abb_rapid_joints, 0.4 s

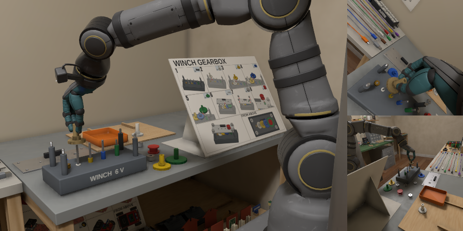R joints -37 8 -3 97 -28 46 49, 482 222 125, 1 0 -100, 100 -1 1, 7, tips 13 29 104, 20 50 105, 6 49 105. Torso joints 387. Base. Camera -160 508 290, 73 -65 -20, -67 -75 -1
MoveAbsJ [-36.8,8.0,-3.4,97.4,-27.7,45.8,48.6], vmax, fine, tool0;
g_MoveTo 7.4;
Set_thumb [12.5,29.4,104.3];
Set_index [19.5,49.8,104.9];
Set_middle [5.7,48.9,104.6];
Set_torso [387.3];
Set_base [0.0,0.0,0.0];

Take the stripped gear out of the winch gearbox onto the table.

MoveAbsJ [-27.3,7.8,-5.9,97.8,-15.8,39.8,27.3], vmax, fine, tool0;
g_MoveTo 0.0;
Set_thumb [13.7,33.5,103.2];
Set_index [19.9,47.6,104.5];
Set_middle [5.6,48.3,104.4];
Set_base [-0.1,0.0,0.0];
